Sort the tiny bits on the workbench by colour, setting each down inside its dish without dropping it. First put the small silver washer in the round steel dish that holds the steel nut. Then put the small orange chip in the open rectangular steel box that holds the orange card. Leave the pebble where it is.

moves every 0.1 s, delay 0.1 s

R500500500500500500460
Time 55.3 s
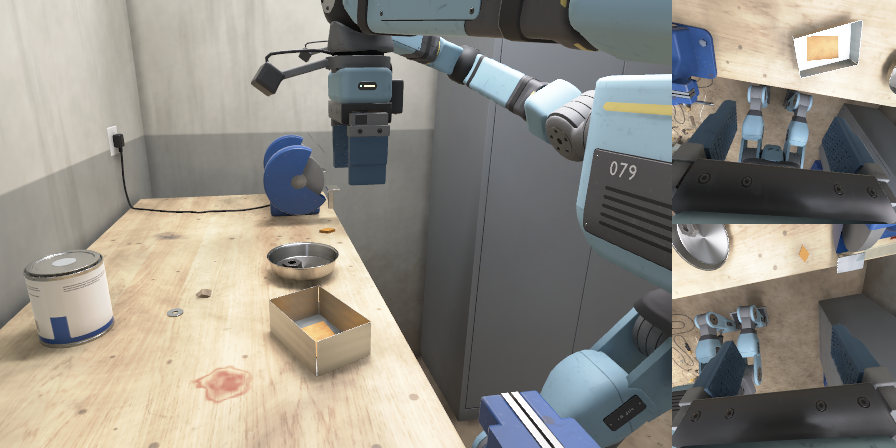C518 R506510517500600500484500599094e587487572 L505524376500600500484500599094e559491292

R497503496500499500460
R492508490500498500460e490502497
R485515482500497500481e482502493
R478522475500496500500e477494487
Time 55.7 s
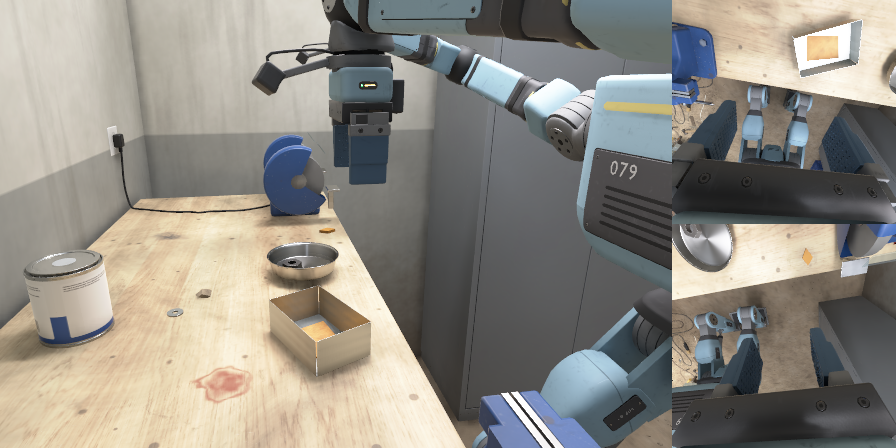C518 R504512514500600500482500598050e584488571 L506524376500600500484500599094e559491292

R474526469500496500500e473488482
R473527467500495500500e470490479
R472527467500494500500e466500479
R472528466500495501500
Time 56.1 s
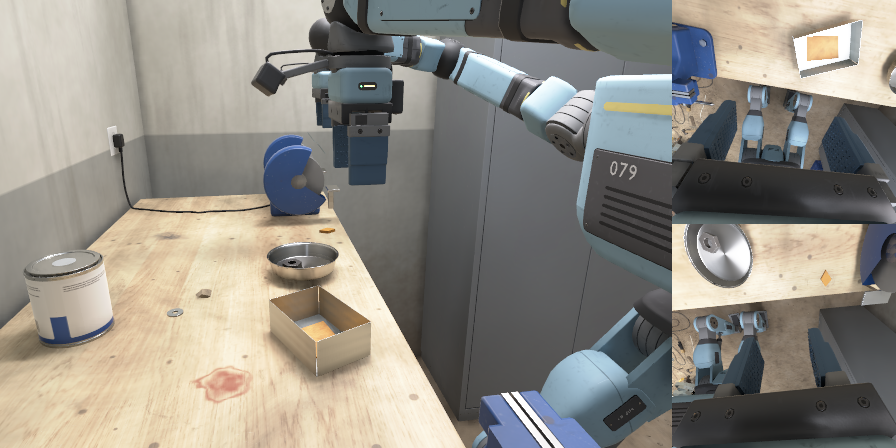C518 R493524500500600500475500597050e573484563 L505525376500600500484500599094e558491292

R472529466500495501500
R472528466499494500500
R472527466499495500500
R472527467500495501500e469501469
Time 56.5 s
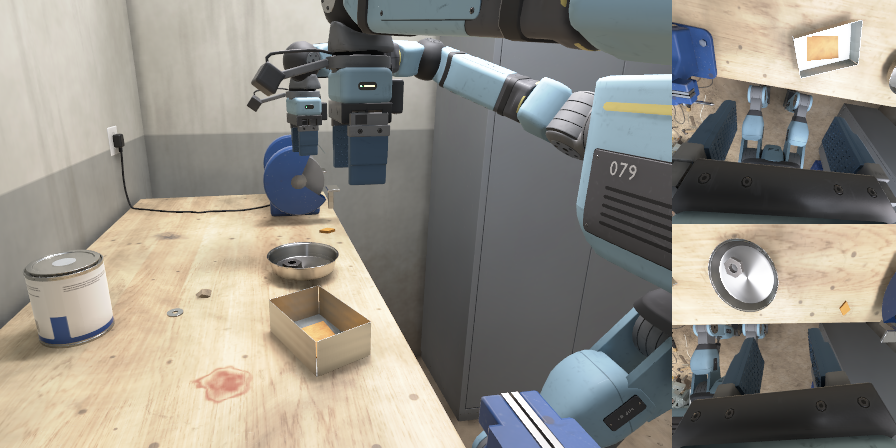C518 R480536485501600500467500594050e557485552 L505524376500600500484500599094e559491292

R472528467500494501500e470501467
R472527466500495501500
R472527466500495500500
R472528466500495500500
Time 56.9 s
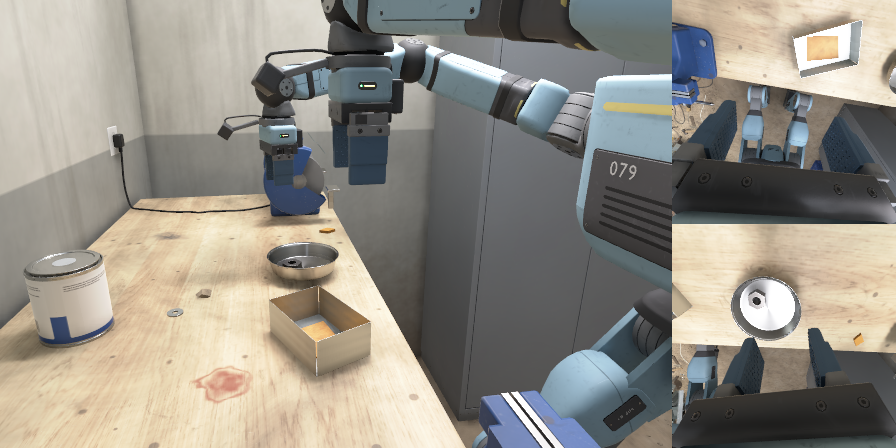C518 R468549470500600500459500591050e544486537 L505524376500600500484500599094e559491292

R472528467500495501500
R472527467500494501500e475515461
R472527467500494501500e477516459
R472528466500495501500e478520457
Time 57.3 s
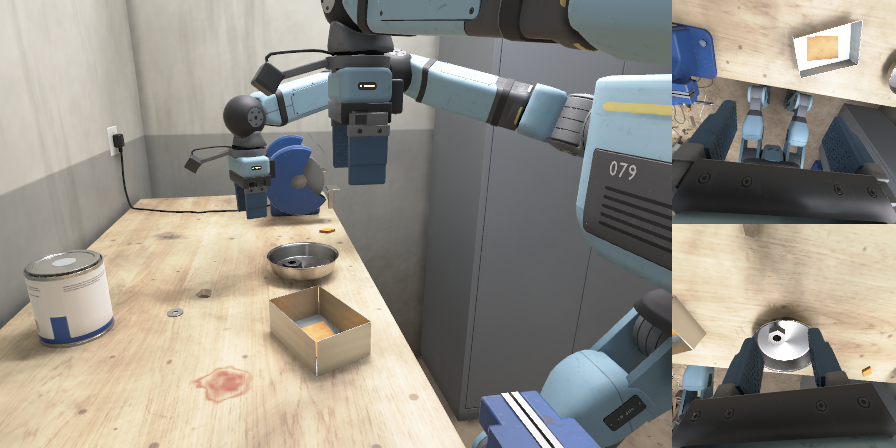C518 R456561455501600500452500587050e532493520 L505524377500600500484500599094e559491292

R472528466500495501500e480523456
R472527467500495501500e483525455
R472526467499495500500e485527450
R473526468500495500500
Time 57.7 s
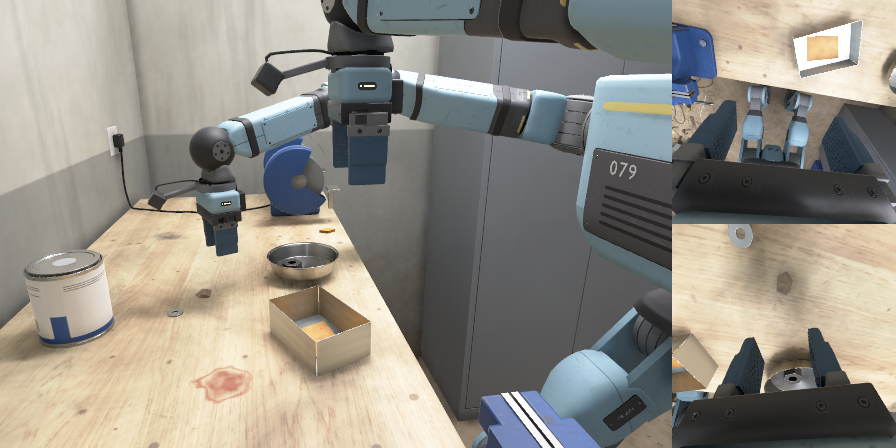C518 R444574440501600500445500583050e523503500 L505524377500600500484500599094e558491292

R474524469500496501500
R475523471500497501500
R480519477500498501500
R486513484
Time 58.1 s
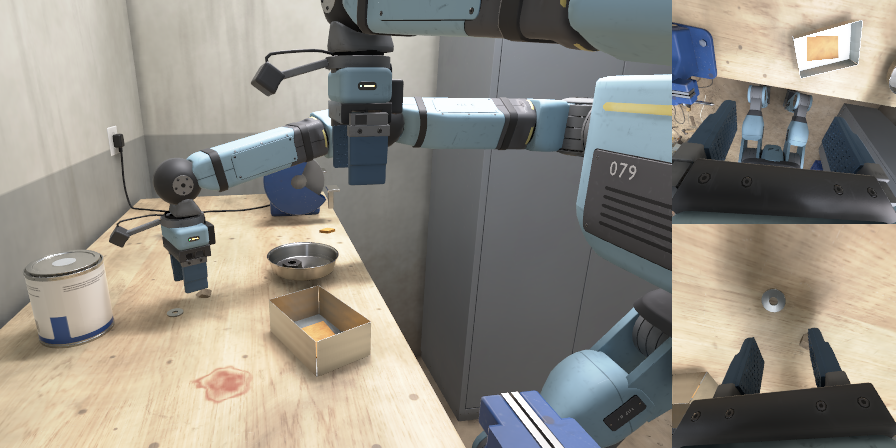C518 R434585426501600500440501580050e520518475 L505524377500600500484500599094e559491292

R492506492500499501500
hold
R499499500
hold
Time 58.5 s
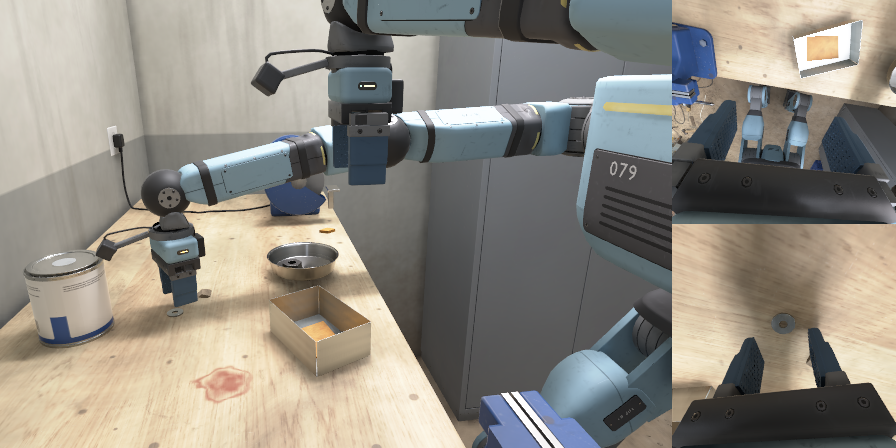C518 R431587423500600500439500579050e521525463 L505524376500600500484500599094e559491292

hold
R500504500
R499510500
R499514500
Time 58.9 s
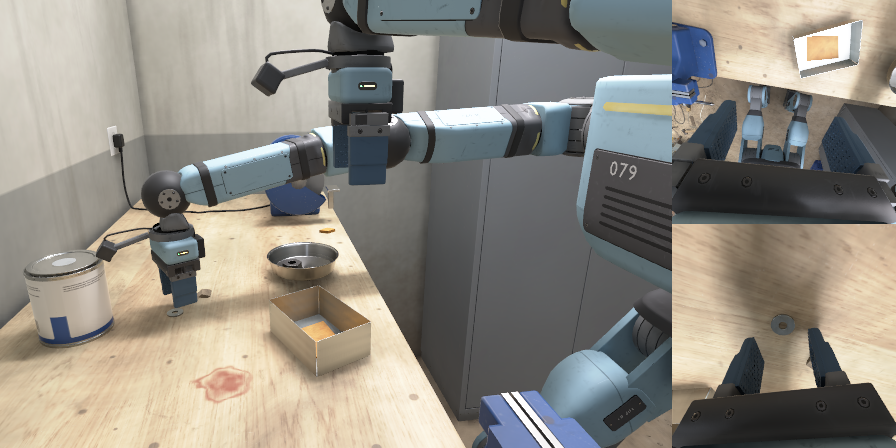C518 R431589423500600500439500579050e521526462 L505524376500600500484500599094e559491292

R500515499
R500512500
R500508501
R500503500
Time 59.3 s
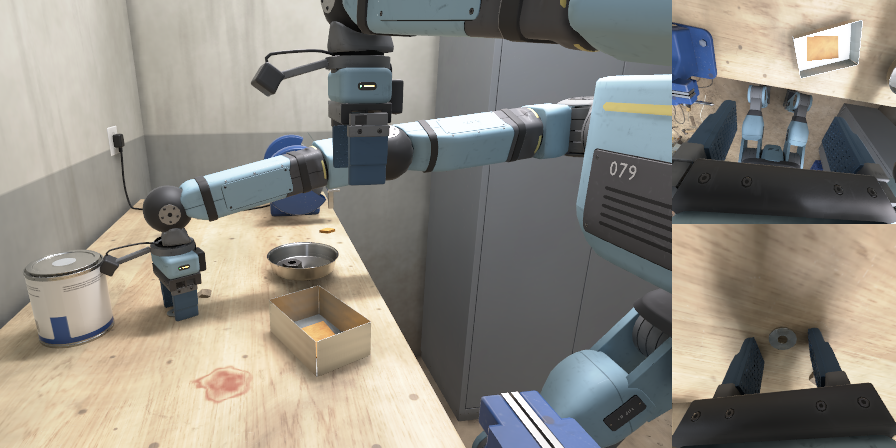C518 R431594423500600500439500579050e522531459 L505524376500600500484500599094e559491292

hold
R500501500500500500460
R500501500500500500460
R500501500500500500460
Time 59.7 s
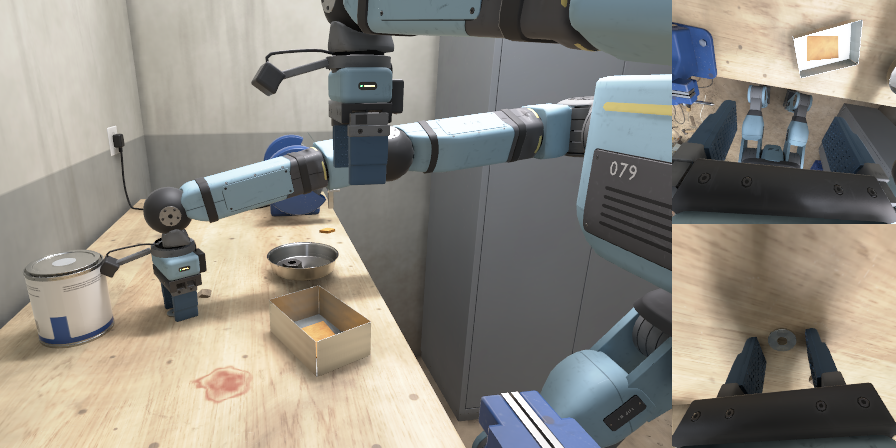C518 R431595423500600500439500579034e522531459 L505524376500600500484500599094e559491292

R500501500500500500473
R500499500
R500494500
R500486501
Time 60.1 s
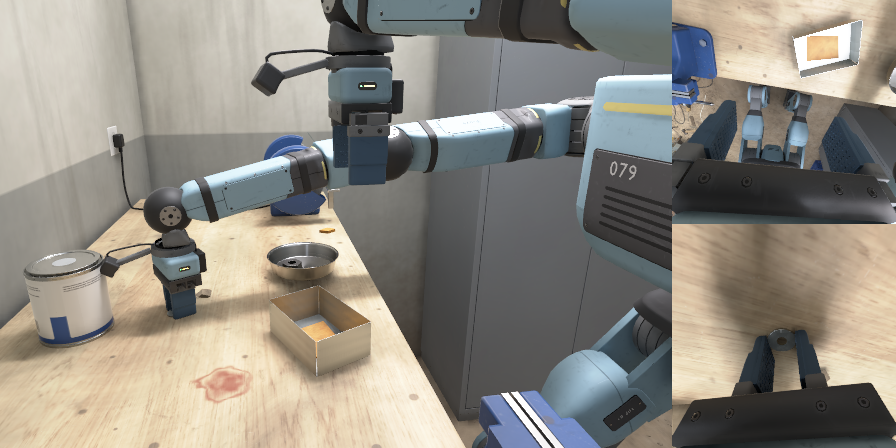C518 R431594423500600500439500579026e522531459 L505524376500600500484500599094e559491292

R504479504
R507477506e495472530
R506482506
R505489503
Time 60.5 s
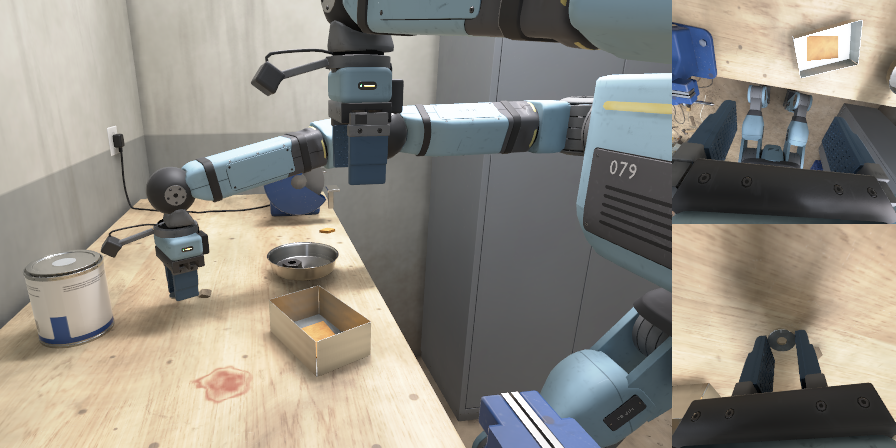C518 R432585425499600500439500579026e520522468 L505524377500600500484500599094e559490292

R503496501
R500498501
hold
hold
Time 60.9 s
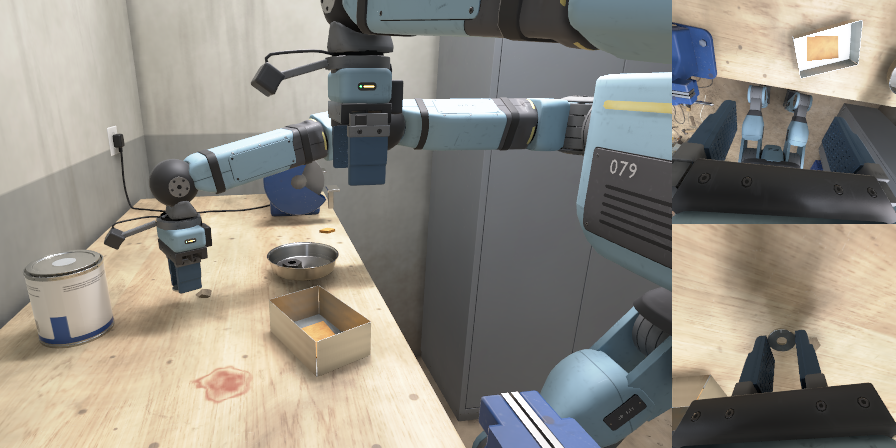C518 R433584425500600500439500579026e520519472 L505525376500600500484500599094e558490292

R507498505
R515495512
R525490522
R534488528e508471559
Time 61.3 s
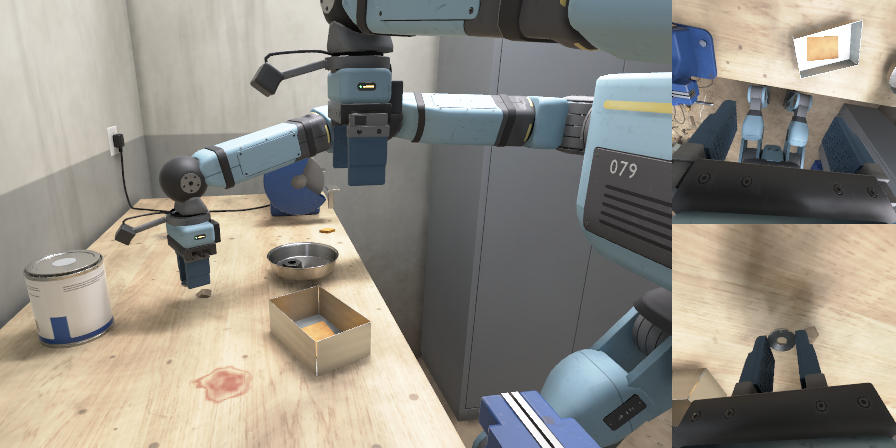C518 R438582429500600500439500579026e520516480 L505525376500600500484500599094e558490292

R539489532500499499500e512470557
R541491533e515475554
R541494533500499499500e518481553
R541496533e521485551
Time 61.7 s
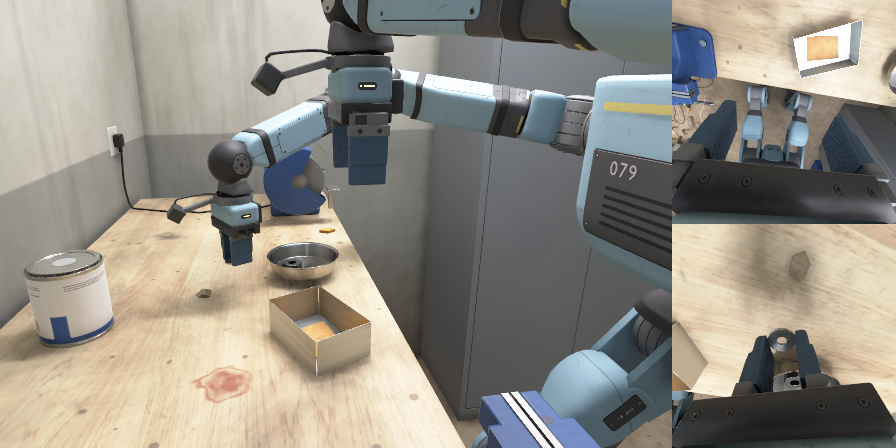C518 R455578443500600500439499579026e524503505 L505524376500600500484500599094e559491292

R541498533500499500500e522489548
R542500533e524490545
R541500534500499499500e526491543
R539502533
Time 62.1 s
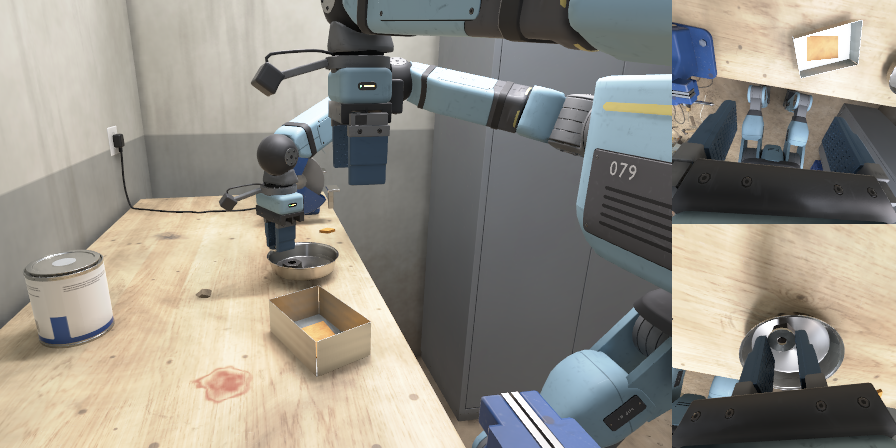C518 R473577458499600500437499578026e534498527 L505525376500600500484500599094e558491292

R531514525
R521527517e511523523
R510530509e503524512
R502526504
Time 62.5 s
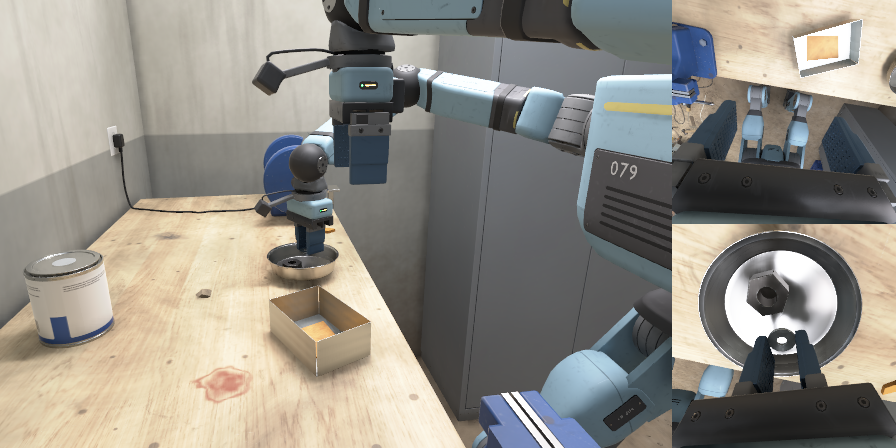C518 R485585468500600500437500578026e542501542 L506524376500600500484500599094e559491292

R500517500
R500509499
R500503500
hold
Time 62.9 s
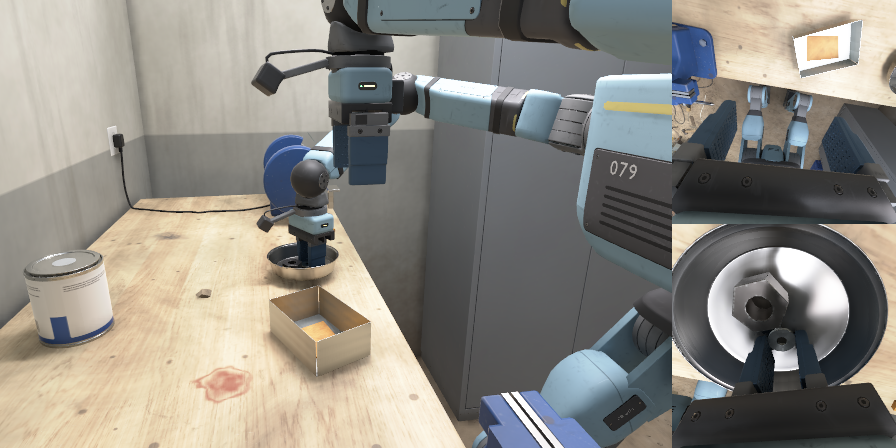C518 R485591468500600500437500578026e541506542 L505524376500600500484500599094e558491292

hold
R500501500500499500511
hold
hold
R499501501
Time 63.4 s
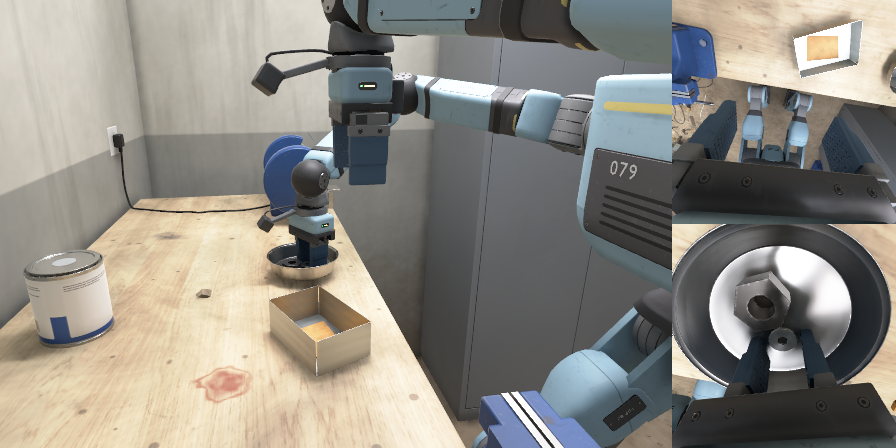C518 R486591468500600500436500577037e541506542 L505524376500600500484500599094e558491292

R499500501
R499493502501500499500
R500483504
R502472512502499498500
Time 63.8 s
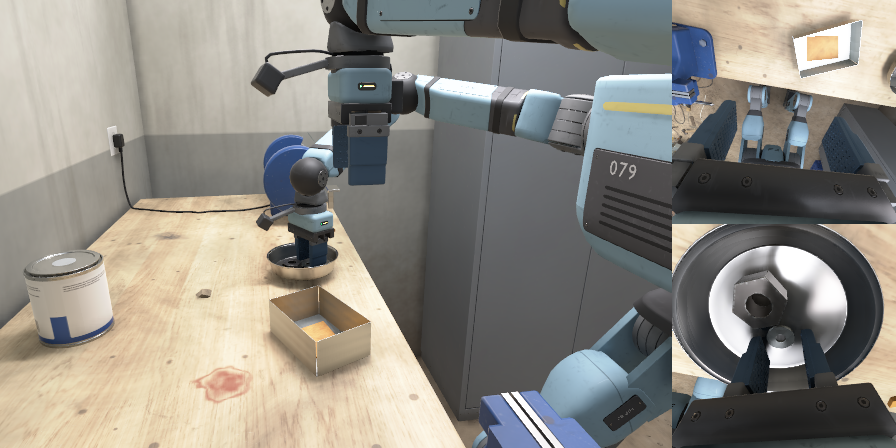C518 R485589469501600501436500577037e541505542 L505525377500600500484500599094e558491292

R504468523503498496500e513486512
R504476536504497495500e517488516
R504488546504498495507e520497521
R504496550503498496500e522502523
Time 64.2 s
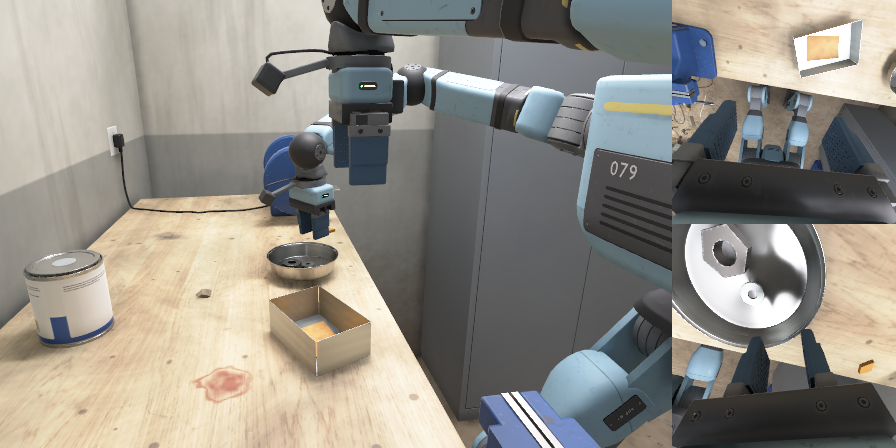C518 R487578482506600506434500575037e547500548 L506524376500600500484500599094e558491292

R504499551503498496500e522511524
R505501551504498496500e523516524
R505503550504498497500e521512520
R504507547503498497500e520508517
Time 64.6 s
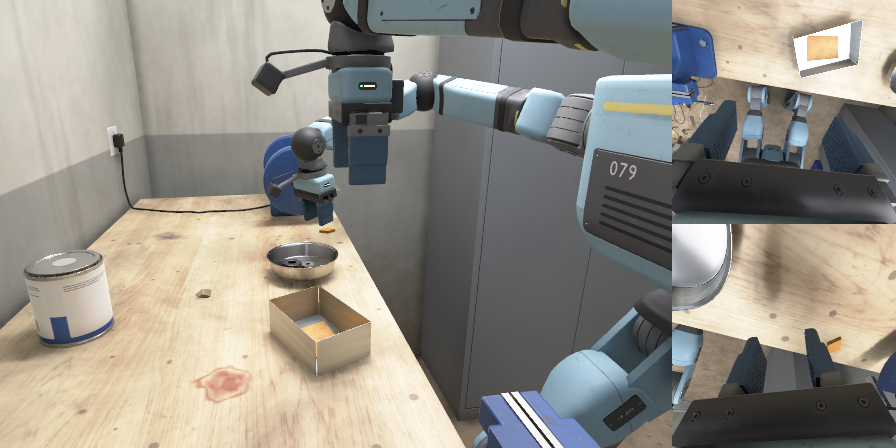C518 R488578504512599511432500573044e557504558 L505525376500600500484500599094e559491292

R504511544502499497500e516506513
R504515541503499498500
R503517536502499498500
R502515526501499499500e508514507
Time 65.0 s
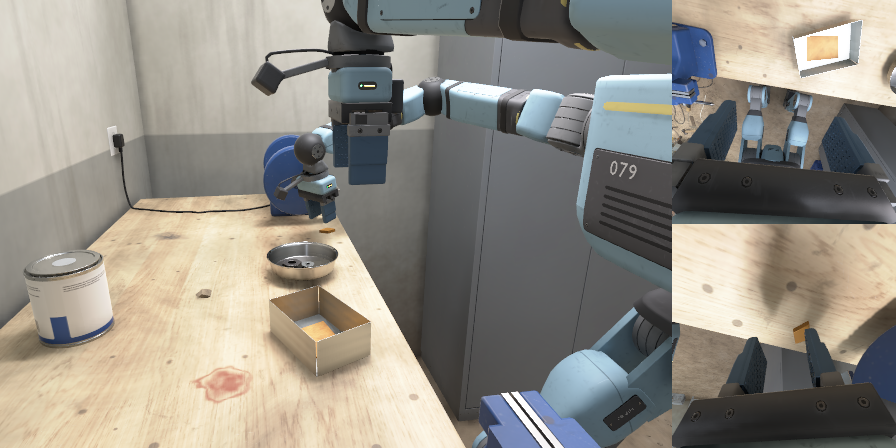C518 R490583524515598515430500572044e565508565 L505524376500600500484500599094e558491292

R501511517e507512506
R501506507501500500500
hold
R500500499
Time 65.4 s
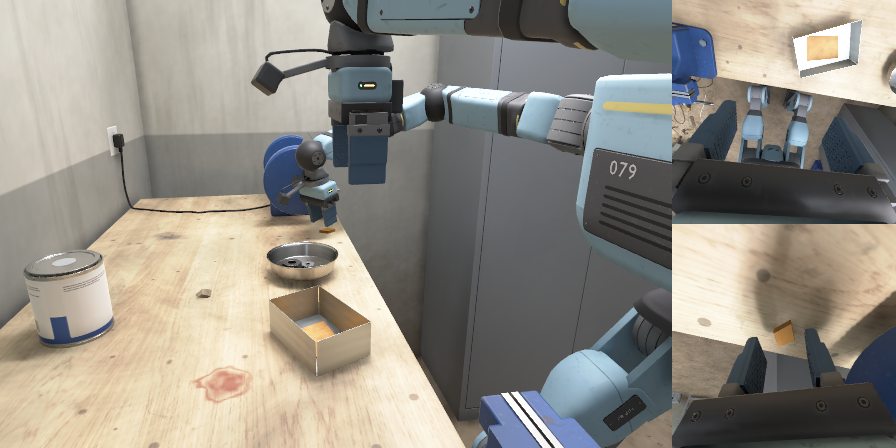C518 R490587530516598516430500571044e567512567 L505524377500600500484500599094e558491292

hold
R500501501
R503506502
R505511504500499500500
R505512504
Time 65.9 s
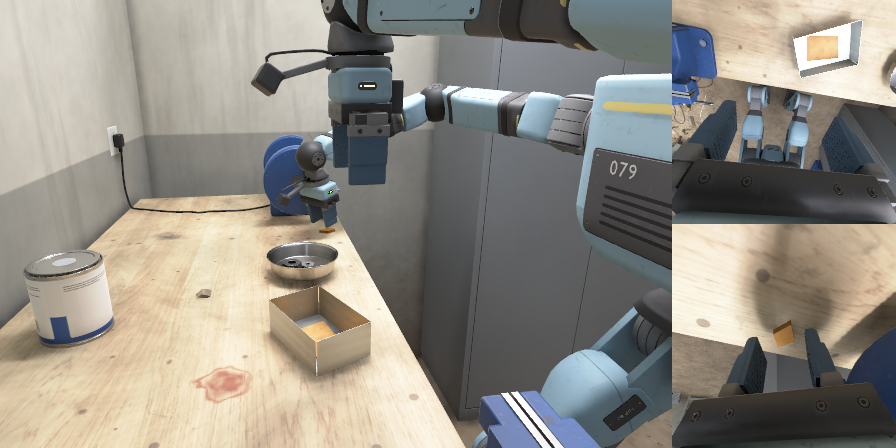C518 R491588530516597516430500571044e568512568 L505524376500600500484500599094e558491292

R505512504
R504509503
R502505502
R500502501
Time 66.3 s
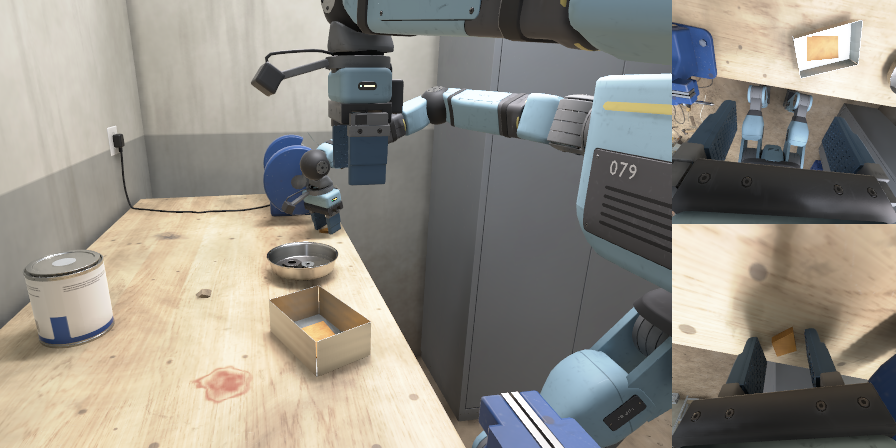C518 R493593532516597516429500571044e569514569 L505524376500600500484500599094e558491292

hold
R500500500
R500500500500500500460
R500500500500500500460
R500500500500500500460
hold
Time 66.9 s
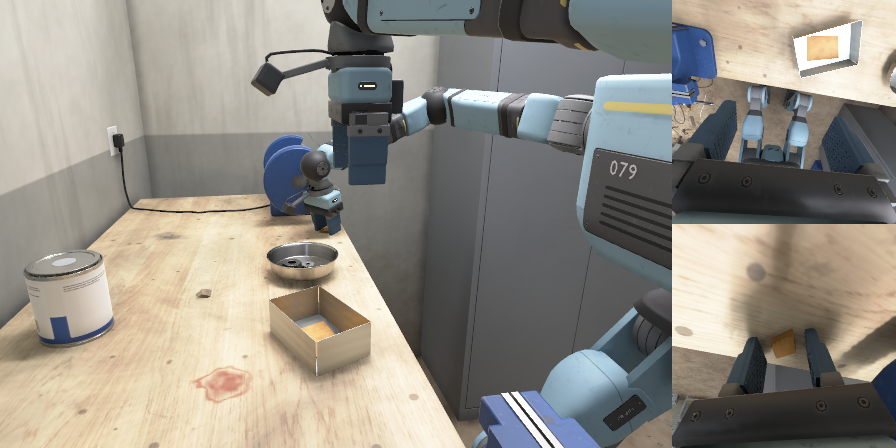C518 R493594532516597516429500571044e569514569 L505524376500600500484500599094e558491292

R500500500500500500476
hold
R500499499
R499493498
R497487495
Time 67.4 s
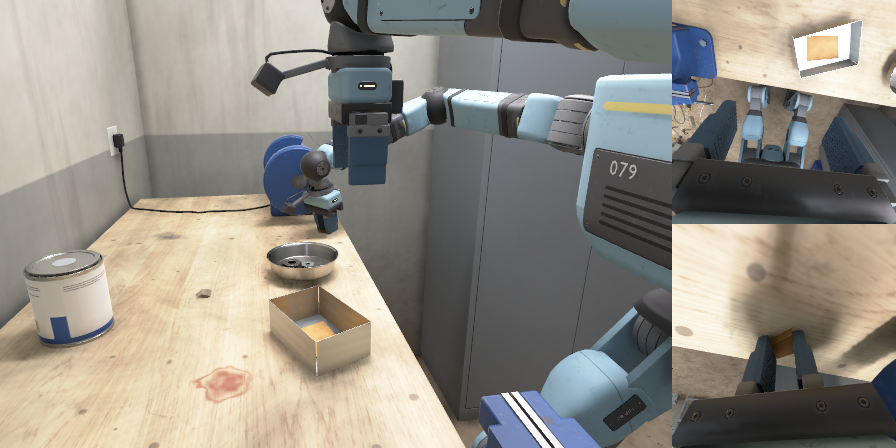C518 R493593532516597516429500571022e569514569 L505524376500600500484500599094e558491292

R496481490
R496478487
R496481488
R498488491
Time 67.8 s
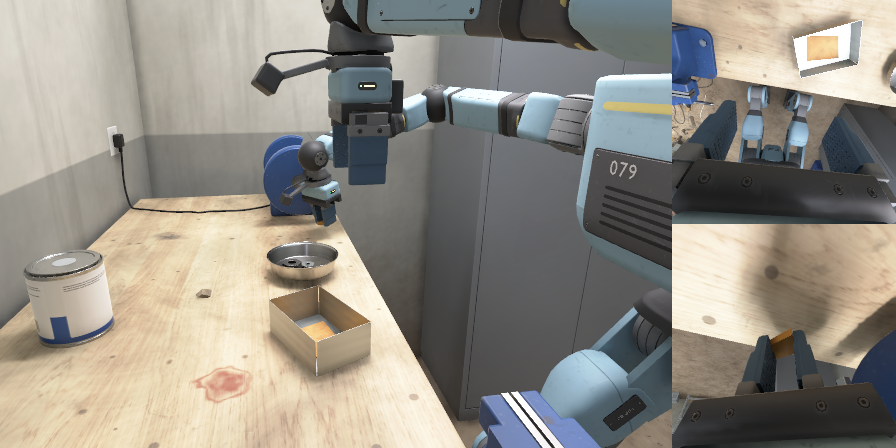C518 R491586528515598516429500571022e568512568 L505524376500600500484500599094e558491292

R499495496
R500498499
hold
R500500500
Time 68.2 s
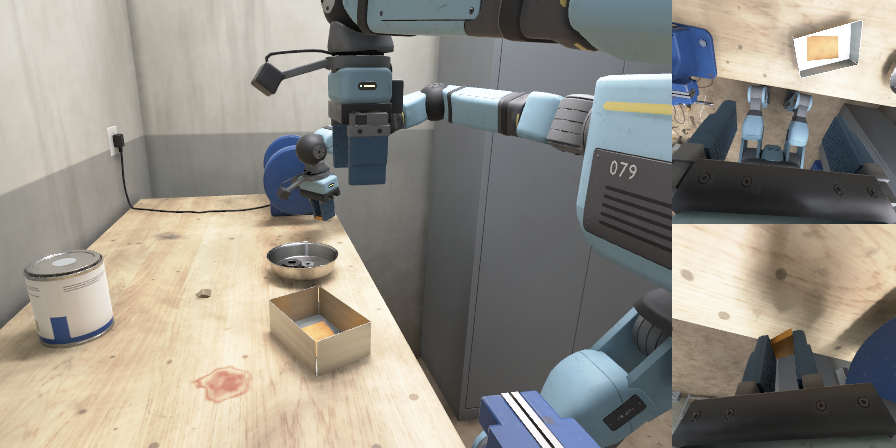C518 R491582526516597516429500571022e567512567 L505524376500600500484500599094e558491292

R500500499
R500496491e496496497
R500492481e492493494
R500486468500501500500e487491490
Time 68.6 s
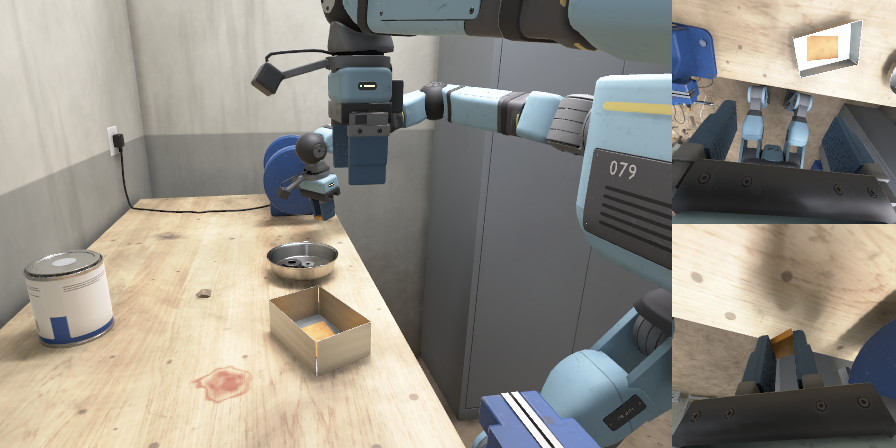C518 R491581523516598516429500571022e566511567 L505524377500600500484500599094e559491292

R500483457500502500500 L500499498
R500484450500502500500 L503496491
R499487448500502499500 L506492484
R500490447500503499500e474490476 L508489477
